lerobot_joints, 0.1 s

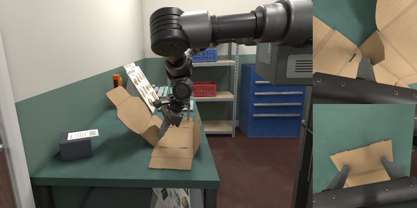R joints 89 33 -122 101 -48 -2 64, 493 -219 16, 0 18 -98, -100 -3 0, 85. L joints 91 17 -120 112 -58 -36 32, 520 117 58, 44 -8 -90, 45 -84 29, 0. Torso joints 808. Base. Camera 329 951 396, 24 -94 -24, -97 -23 -4
{"right_j1.pos": 89.3, "right_j2.pos": 32.8, "right_j3.pos": -122.4, "right_j4.pos": 100.5, "right_j5.pos": -48.5, "right_j6.pos": -1.7, "right_j7.pos": 63.6, "right_grip.pos": 77, "left_j1.pos": 90.5, "left_j2.pos": 16.9, "left_j3.pos": -119.5, "left_j4.pos": 111.8, "left_j5.pos": -58.1, "left_j6.pos": -36.1, "left_j7.pos": 31.8, "left_grip.pos": 0, "t1.pos": 808.1, "forward.pos": 0.0, "left.pos": 0.0, "turn_left.pos": 0.0}

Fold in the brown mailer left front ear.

{"right_j1.pos": 88.6, "right_j2.pos": 32.8, "right_j3.pos": -122.7, "right_j4.pos": 100.1, "right_j5.pos": -48.1, "right_j6.pos": -2.2, "right_j7.pos": 63.3, "right_grip.pos": 77, "left_j1.pos": 89.9, "left_j2.pos": 26.7, "left_j3.pos": -118.2, "left_j4.pos": 118.2, "left_j5.pos": -53.4, "left_j6.pos": -37.3, "left_j7.pos": 32.0, "left_grip.pos": 0, "t1.pos": 807.6, "forward.pos": 0.0, "left.pos": 0.0, "turn_left.pos": 0.0}
